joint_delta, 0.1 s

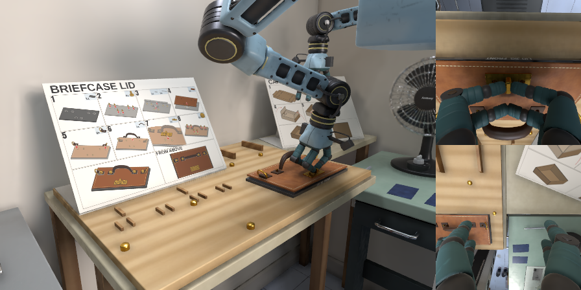R joints 98 66 -110 123 -94 77 -34, 394 -241 219, 0 1 -100, 1 -100 -1, 112, tips 19 -66 131, 19 66 131, -19 66 131, -19 -66 131. L joints 68 5 -121 108 -136 75 -150, 272 -23 38, 22 0 -97, 0 100 0, 2, tips 19 9 108, 19 -10 108, -19 -6 108, -19 5 108. Torso joints 829. Base. Camera -135 660 314, 72 -64 -26, -67 -75 -1

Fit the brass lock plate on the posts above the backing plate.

Rt500499500m500500500r500500500 L500500500500500500500498t500497498i500504497m500504497r500496497 B500500500
